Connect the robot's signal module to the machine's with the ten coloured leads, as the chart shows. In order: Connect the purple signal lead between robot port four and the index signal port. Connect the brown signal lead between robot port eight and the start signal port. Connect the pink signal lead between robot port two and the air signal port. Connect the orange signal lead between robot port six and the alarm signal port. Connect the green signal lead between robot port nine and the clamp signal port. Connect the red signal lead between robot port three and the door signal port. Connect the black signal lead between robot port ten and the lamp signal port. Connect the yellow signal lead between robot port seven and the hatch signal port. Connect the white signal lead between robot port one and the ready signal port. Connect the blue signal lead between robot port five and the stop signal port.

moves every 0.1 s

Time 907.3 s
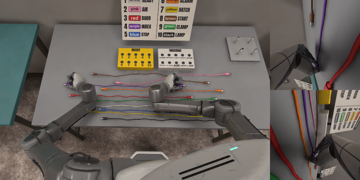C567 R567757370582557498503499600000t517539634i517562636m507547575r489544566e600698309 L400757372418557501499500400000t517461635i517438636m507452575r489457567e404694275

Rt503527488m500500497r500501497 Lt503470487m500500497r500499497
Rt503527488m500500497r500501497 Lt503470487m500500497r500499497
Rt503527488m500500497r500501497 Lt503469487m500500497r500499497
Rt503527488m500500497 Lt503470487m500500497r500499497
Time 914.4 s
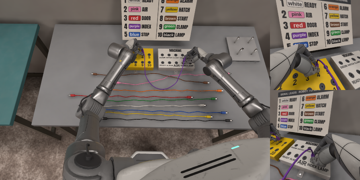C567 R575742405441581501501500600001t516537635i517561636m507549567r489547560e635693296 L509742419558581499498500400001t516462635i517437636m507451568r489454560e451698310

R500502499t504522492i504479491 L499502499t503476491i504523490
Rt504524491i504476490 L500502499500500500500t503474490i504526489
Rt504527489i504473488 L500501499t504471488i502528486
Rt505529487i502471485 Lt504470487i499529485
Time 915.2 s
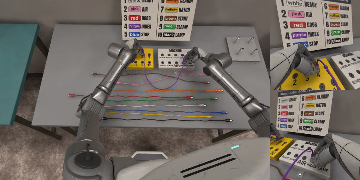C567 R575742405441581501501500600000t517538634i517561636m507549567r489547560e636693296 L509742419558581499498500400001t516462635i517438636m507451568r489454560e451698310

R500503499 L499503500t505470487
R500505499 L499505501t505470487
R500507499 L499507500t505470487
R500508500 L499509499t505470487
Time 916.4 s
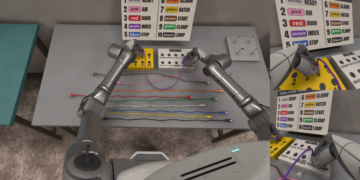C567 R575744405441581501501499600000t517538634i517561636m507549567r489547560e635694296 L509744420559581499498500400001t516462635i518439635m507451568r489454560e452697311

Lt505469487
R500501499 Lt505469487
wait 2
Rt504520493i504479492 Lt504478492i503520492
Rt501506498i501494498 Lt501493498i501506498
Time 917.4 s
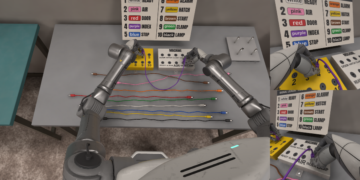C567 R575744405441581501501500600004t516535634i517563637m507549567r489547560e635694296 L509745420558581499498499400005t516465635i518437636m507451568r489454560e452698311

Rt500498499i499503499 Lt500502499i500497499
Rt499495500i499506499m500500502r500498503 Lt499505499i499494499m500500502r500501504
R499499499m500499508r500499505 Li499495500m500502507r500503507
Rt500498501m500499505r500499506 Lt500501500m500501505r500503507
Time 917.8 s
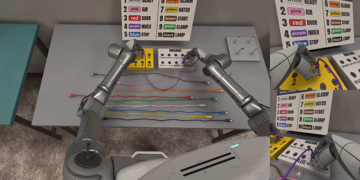C567 R575744405441581501501500600010t515531634i516568635m507548571r489545563e635694296 L509745420558581499498500400011t515469634i517432635m507452571r489455564e452698311

Rt500501500i500501500m500497505r500499506 Lm500501507r500501506
Rm500498504r500499505 Lm500500506r500500504
R500498499m500499504r500498504 L499497498r500500503
R502493499 L497492498i499500500
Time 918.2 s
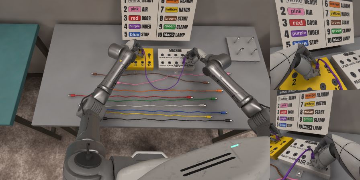C567 R575744405441581501501500600009t516532634i517569636m507545577r489544570e635694296 L509744420558581499498500400010t515468634i517431636m507453579r489457570e452698311

R505486499m500501502 L494485499m499500501
R508477498 L491476499
R509471498500500499500m500501502 L489469498500500501500
R509472499500501496500 L489467498500501505500m500500501
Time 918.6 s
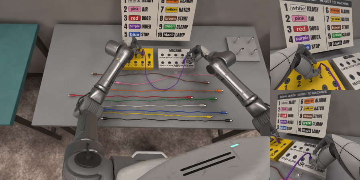C567 R578736405442581501502500600009t516532634i517569636m507546579r489543571e639691295 L506736420558582499499500400010t516468634i516431636m506453580r489457571e448697310

R507475499499501492500 L488468498501501510500
R507475498499501487500 L483467496501502514500
R507473496498501484500e507481513 L477467492501502517500e479483508
R509474493498502482500 L470473487501503519500
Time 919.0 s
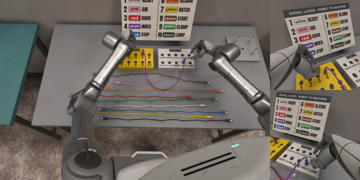C567 R582727404456590501504501600009t516532634i517569636m507547580r489543571e643686298 L498723419542591500497501400010t516468634i516431636m507453580r489457571e441692312

R511476489498502481500 L464482482502503520500
R514483483498501481500 L461493479501503519500
R514489480498501481500 L461500478501502519500
R514497477498502481500 L462503478501502520500
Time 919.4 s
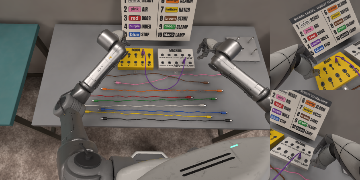C567 R588720400477597500506502600009t516532634i517569636m507547580r489543571e647680299 L484719413520598501494502400010t516468634i516431636m507453580r489457571e429689309

R513503476498502481500 L462505478501502520500
R512509476498501481500 L463508478501503519500
R511513477498501481500 L463512478501503519500
R510517478498502481500 L464516478501502520500
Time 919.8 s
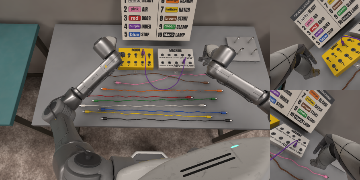C567 R595722389506600498510501599009t516532634i517569636m507547580r489543571e648680298 L466722403489599504489503401010t516468634i516431636m507453580r489457571e420689303

R509519480498502481500 L466521479501502520500
R507522482498502481500 L468525481501502520500
R507524484497502481500e488506507 L470527482501502519500e489502486
R507526485497502481500e486507507 L473526483501502518500
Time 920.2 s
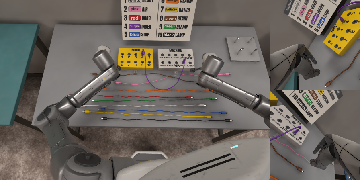C567 R599731382532595495514501599009t516532634i517569636m507547580r489543571e645682299 L451732396463592507486502401010t516468634i516431636m507453580r489457571e414690296

R505525486498502482500e485509506 L476524485501502516500
R504522487499501484500 L480520487501501513500
R504518489499501486500 L484516489501501510500
R504514491499501489500 L489511492501501507500
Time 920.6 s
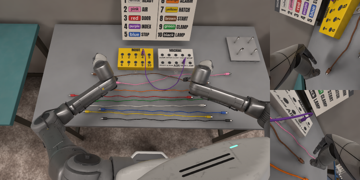C567 R602740377552585492516500599009t516532634i517569636m507547580r489543571e640686300 L442740391446584509484501401010t516468634i516431636m507453580r489457571e411691291

R503511493499501493500 L491508494500501505500
R502507495 L494505496500500503500
R502505497 L496503497
L499501498
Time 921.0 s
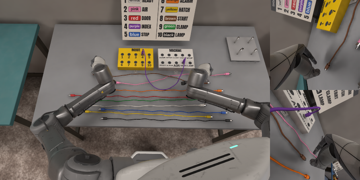C567 R603743375558581490517500599009t516532634i517569636m507547580r489543571e638688300 L439743389442581510483500401010t516468634i516431636m507453580r489457571e411692290

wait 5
R501499499
L501499499
hold
hold
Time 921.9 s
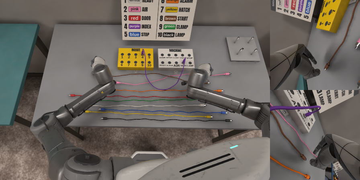C567 R603743375557581490517500599009t516532634i517569636m507547580r489543571e638688300 L439743389442581510483500401010t516468634i516431636m507453580r489457571e411692290

R501500499500500499500 L500500499500500501500
R501505499500499495500 L501505499501499505500
R501512499499498490500 L502511500501498510500
R500519499498497485500 L503518500502497514500
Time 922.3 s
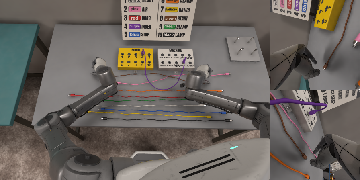C567 R604746375565575490515500599009t516532634i517569636m507547580r489543571e636689301 L439746390435575509485500401010t516468634i516431636m507453580r489457571e414694291

R500521499498496483500 L504521501502497517500
R500520499498496483500 L503521500502497517500
R500518498499497486500e480505508 L502517499502497515500
R499514498499498491500 L502514498502498510500
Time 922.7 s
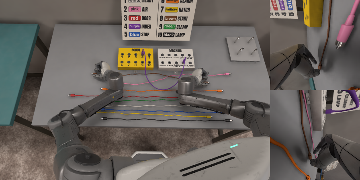C567 R605753375579561492511500599009t516532634i517569636m507547580r489543571e628692304 L439753390421560508489499401010t516468634i516431636m507453580r489457571e424699294

R499511498 L501511499
R500508499 L500508499
R500505499 L500504499
hold
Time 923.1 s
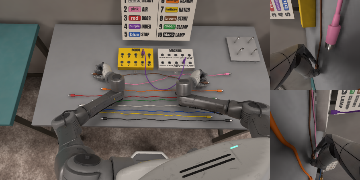C567 R604757375581558492510500600009t516532634i516569635m507547580r489543571e625693304 L439757390418557508490500400010t516468634i516431636m507453580r489457571e427700295

Li500501500
L500501499
R500501499500500500500
Rt500501500i500498500 Lt500498500i500503500
Rt501504500i501495500 Lt501495500i501507500
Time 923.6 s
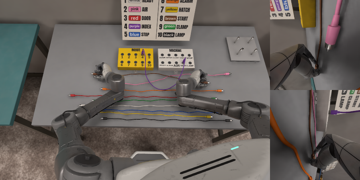C567 R604757375582557492510499600009t516532634i516569635m507547580r489543571e625693304 L439757390418557509490500401010t515468634i516431636m507453580r489457571e427700295

hold
Rt501505500i501494500 L500501499t501495500i501509499
Rt501505500i501493500 Lt501495500i501510499
R501502499t501505500i501492500 Lt501494500i501509499
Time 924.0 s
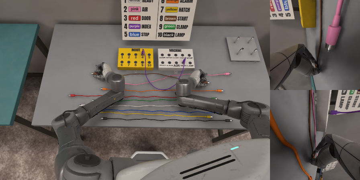C567 R604757375582557492510499600005t516535635i516566637m507547580r489543571e625693304 L440757390418557509490501401003t516464635i517436637m507453580r489457571e427700295

Rt501506500i501491499 Lt501494498i502508497
Rt501507499i501490498 Lt501483494i503518493m500500497r500500498
Rt501508498i502489497 Lt503474489i505527487r500500497
Rt502519493i504479492m500500498r500501498 Lt503471488i506530486m500500496r500500497
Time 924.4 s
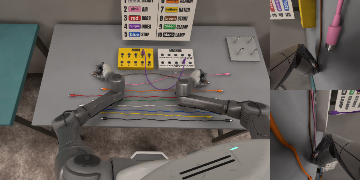C567 R604757375582557492510499600002t516536635i517563637m507547580r489543571e625693304 L440757390418557509490501401000t516462634i517438636m507453578r489457569e427700295

Rt503528488i506470486m500500496r500500497 Lt503472488i506531485m500500497r500500497
Rt503530487i506468485r500500497 Lt503472488m500500497r500500497
Rt503529487i506467484m500500497r500500497 Lt503472488m500500497r500500497
Rt503529488m500500497r500500497 Lt503472488m500500497r500499497
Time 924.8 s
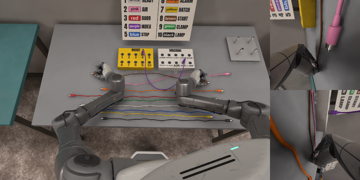C567 R604757375582557492510499600000t516538634i517562637m507547576r489543567e625693304 L440757390418557509490501401000t517461634i517438636m507453574r489457565e427700295

Rt503529488m500500497r500500497 Lt503472488m500500497r500499497
Rt503529488m500500497r500500497 Lt503472488m500500497r500499497
Rt503529488m500500497r500501497 Lt503472488m500500497
Rt503529488m500500497r500501497 Lt503472488m500500497r500499498
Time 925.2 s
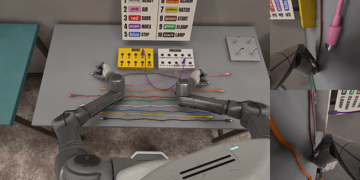C567 R604757376582557492510499600000t516538634i517562637m507547572r489544563e625693304 L440757390418557509490501401000t517461634i517438636m507452571r489455562e427700295

R501502498t503529488m500500497 L500501498t503472488m500499497r500498499
R501500498t503529488m500501498r500501498 L500499498t503472488
R501496497t503529488m500501498 L500496498t503472488
R501490497500500502500t503529488m500501499r499502499 L500489498500500498500t503472488
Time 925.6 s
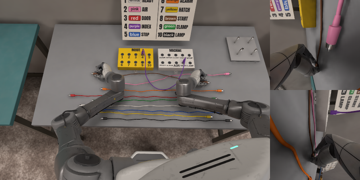C567 R604756375582557492510500600000t516538634i518561637m507548569r489545561e626693304 L440756390418557508490500401001t517461634i517438636m507451568r489453561e426700294

R501483496500500504500t503526490i505471487m500501499 L500482497500500497500t502480492i504524490r500500499e489493501
R500477494500500506500t502518494i503479492r500501499 L500476494500500494500t501488496i503516494m500500499
R500475492500499508500t501514496i502483494 L500475492499500492500t501486496i502517494
R500479493501500508500t502518494i503480492 L500479492499499492500t501485495
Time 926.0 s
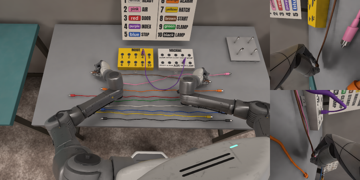C567 R604748373577564493509500600002t516537635i517562637m507549568r489547560e632690302 L440748388423564508490501401002t516463634i518438636m507451567r489454560e420697293

R501486494500500507500t502521492i504477491 L500486494500499493500t502482494i502520493
R501494496500500504500t503524491i505475490r500500501e506495500 L500493497t502485495i502515494
Rt502517495i503482494 Lt502486495
Rt502515495i503483494 Lt502485495
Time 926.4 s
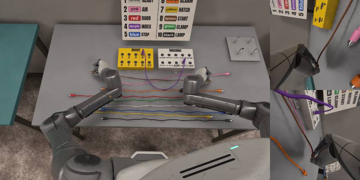C567 R604745372572569494509500600001t516537635i517562637m507549568r489547560e636688301 L440745387427568508490501400002t516463634i517439636m507451567r489454560e418696291

R500499499t502515495 Lt502485496i502515495
Rt502516495
R500499499
hold
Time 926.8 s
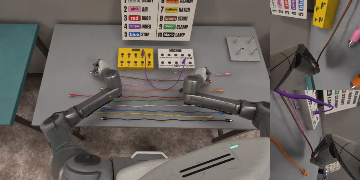C567 R604745372572569494509500600002t516537635i517561637m507549568r489547560e636688301 L440745387427568508490501400002t516463635i517438636m507451567r489454560e418697291

R500499497 L501498496
R500497492500500501500 L501497490500500499500
R501494485500500502500 L501495481500500498500
R501492477500500503500 L502492470500500497500
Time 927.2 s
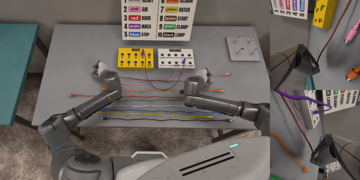C567 R604744368571570494509500600002t516537635i517561637m507549568r489547560e638688300 L440744382429570508490501400002t516463635i517438636m507451567r489454560e416697289

R501490470500500504500 L504490460499500496500t502485495i503516494m500500501e484501477
R502488463500500505500t502519494i503481493 L504488451499499495500t502482493i503519492e482500472
R502486459500500505500t503522492i504478491 L504487446499499495500t503479492i504522491e482500468
R502486457500500505500t503525491i504475490 L504486443500499495500t503476491i505524490e483501465
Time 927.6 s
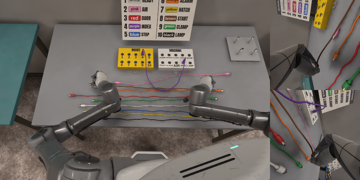C567 R604739353566575495508500600002t516537635i517561637m507549568r489547560e645688291 L442739362434575508490501400001t516462634i517439636m507451568r489454560e408697277

R501484459500501506500t503527489i505473488 L506484445499499493500t503473489i505527488e485500466
R498480466500501510500t504530488i505470486 L510480451499499490500t504471488i506529486e488499470
R495475481500500514500t504531487i504468485 L515475466498499487500t504471488e492499481
R493472505500499517500t504530487 L519472492498499483500t504471488e500501500
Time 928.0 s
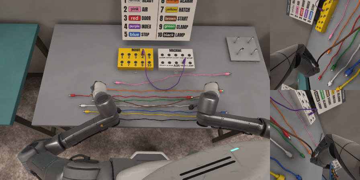C567 R602731342553585495507501600001t516537635i517561637m507549568r489547560e653687283 L447731345447584507491502400001t516462634i517439636m507451568r489454560e402697264

R490471526500499519500t504530487i506469485 L522471515498499481500t504471487e506501517
R488470539501500520500t504530487 L524471530498498480500t503473488i505528487e510501527
R487471542501500521500t504530487 L525471535499498479500t502481493i503520492m500500499
R487472542502499521500t504530487e503485513 L524472535499499479500t502486495i503516494
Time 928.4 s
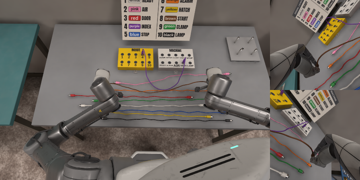C567 R596720358527596496507502600001t516538635i517561637m507549568r489547560e655681286 L458720357473596503494501400001t516462634i517439636m507451567r489454560e406697273

R487475542502499521500t505530487 L525476534500499479500t502482494i503519493
R487480544502499521500t505530487 L526481536500499479500t503479492i504521491
R486488547502499521500t505530487 L526488538500499479500t503476491i504524490m500500501
R485495549502499521500t505530487 L527495541500499479500t503473490i505527488
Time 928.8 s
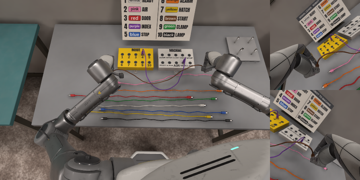C567 R591714374502600498505502600001t516538634i517561637m507549568r489547560e654678292 L468714370498600501495501400001t516463634i519439636m507451567r489454560e413698283

R485500550502499522500t505530487 L528501542500499480500t504471488i504529486
R484502551502499522500t505530487 L529503542500499479500t504471488
R484504551503500521500t505530487e479505518 L529504541500499479500t504471488
R484504551503500521500t505530487e476504521 L528505541500499479500t504471488
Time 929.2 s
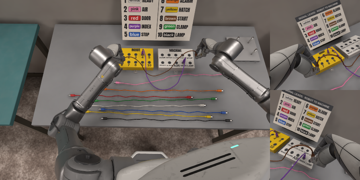C567 R583715396473596499503502600001t516538634i517561637m507549568r489547560e647680298 L482715387527596499496500400001t516462634i518439636m507451568r489454560e424700292

R484506550503500521500t505530487 L528507541501499480500t504471488
R485513548502500521500t505530487 L527513540501498480500t504471488
R487522540502500518500t505530487 L523522533501498482500t504471488
R492532525502500513500t505530487 L514533519501499487500t504471488
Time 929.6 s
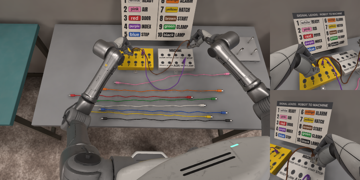C567 R576721417445584500501501600001t516538634i517561637m507549568r489547560e636681307 L495721405554584498497499400001t516462634i518439636m507451568r489454560e435701299

R497538509502501507500t505530487 L507539506501499493500t504471488
R499535500502501503500t505530487 L504535499501499497500t504471488
R500528497t505530487 L505528497501499499500t504471488
R500521498 L505521498t504471488
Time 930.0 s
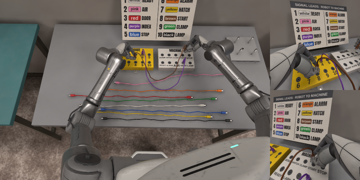C567 R575734418441581501501500600001t516538634i517561637m507549568r489547560e631686307 L497734406558581499498500400001t516462634i518439636m507451568r489454560e440705297

R500516499 L504516499t504477491i504524490m500500499
R499510500t505528488i506470486 L503510499t503485495i502515494
R500505499t504520493i504479491r500500499 L502506499t503486496i502514495
Rt503515495i503484494
